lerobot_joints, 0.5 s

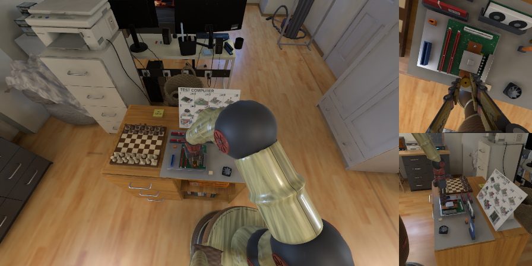R joints -40 8 47 97 0 28 -167, 394 301 107, 0 0 -100, 45 -89 0, 24. Torso joints 226. Camera 45 208 965, 54 10 -83, 18 -98 0
{"j1.pos": -39.6, "j2.pos": 7.9, "j3.pos": 47.4, "j4.pos": 96.8, "j5.pos": -0.1, "j6.pos": 27.9, "j7.pos": -167.3, "grip.pos": 18, "t1.pos": 226.1}

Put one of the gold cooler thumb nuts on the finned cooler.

{"j1.pos": -39.5, "j2.pos": 9.1, "j3.pos": 48.0, "j4.pos": 96.1, "j5.pos": -0.1, "j6.pos": 26.8, "j7.pos": -167.3, "grip.pos": 12, "t1.pos": 226.1}
